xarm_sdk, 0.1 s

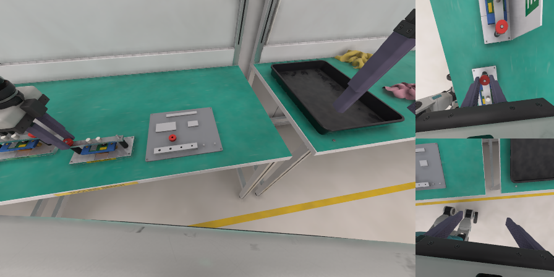R 360 -300 285, 0 0 -100, 0 -100 0, 128. L 377 491 76, 0 0 -100, 97 23 0, 28. Base. Camera 143 4 454, 59 4 -81, 6 -100 0
right.set_servo_cartesian([359.9, -299.9, 285.4, -180.0, 0.0, 0.0])
right.set_gripper_position(850)
left.set_servo_cartesian([376.6, 490.7, 76.3, 179.9, 0.1, 103.1])
left.set_gripper_position(187)
base.move(0.0, 0.0, 0.0)

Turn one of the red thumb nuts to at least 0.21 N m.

right.set_servo_cartesian([360.2, -299.6, 285.5, -180.0, 0.0, 0.0])
left.set_servo_cartesian([376.6, 490.7, 76.3, 179.9, 0.1, 99.1])
left.set_gripper_position(1)
